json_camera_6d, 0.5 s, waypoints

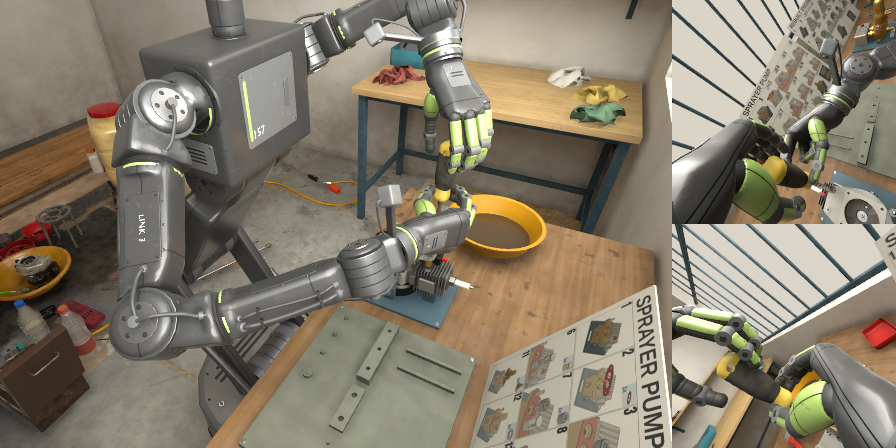R 176 -51 708, 17 -57 80, 99 13 -11, 20, tips 15 29 124, 23 64 125, 6 65 125, -10 43 56, -22 42 51. L 168 -108 676, 2 80 60, -35 -56 75, 56, tips 15 -11 124, 21 -82 125, 4 -82 125, -13 -83 122, -28 -85 109. Base. Camera 1476, -2 -80 -60
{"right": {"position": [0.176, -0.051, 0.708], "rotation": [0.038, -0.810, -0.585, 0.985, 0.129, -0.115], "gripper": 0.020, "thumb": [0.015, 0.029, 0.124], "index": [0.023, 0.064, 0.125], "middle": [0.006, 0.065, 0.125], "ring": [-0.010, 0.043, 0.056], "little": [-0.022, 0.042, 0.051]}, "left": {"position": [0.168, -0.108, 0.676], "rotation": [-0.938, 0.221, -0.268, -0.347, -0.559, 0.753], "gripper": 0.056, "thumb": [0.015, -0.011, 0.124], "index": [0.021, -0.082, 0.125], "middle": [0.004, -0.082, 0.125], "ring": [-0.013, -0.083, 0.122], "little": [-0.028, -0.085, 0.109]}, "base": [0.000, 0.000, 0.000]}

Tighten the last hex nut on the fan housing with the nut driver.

{"right": {"position": [0.173, -0.049, 0.711], "rotation": [0.038, -0.810, -0.585, 0.985, 0.129, -0.115], "gripper": 0.005, "thumb": [0.019, 0.057, 0.114], "index": [0.021, 0.049, 0.120], "middle": [0.006, 0.052, 0.119], "ring": [-0.010, 0.042, 0.056], "little": [-0.021, 0.042, 0.051]}, "left": {"position": [0.169, -0.104, 0.678], "rotation": [-0.938, 0.221, -0.268, -0.347, -0.560, 0.752], "gripper": 0.056, "thumb": [0.015, -0.011, 0.124], "index": [0.021, -0.082, 0.125], "middle": [0.004, -0.082, 0.125], "ring": [-0.012, -0.083, 0.121], "little": [-0.027, -0.085, 0.109]}, "base": [0.000, 0.000, 0.000]}
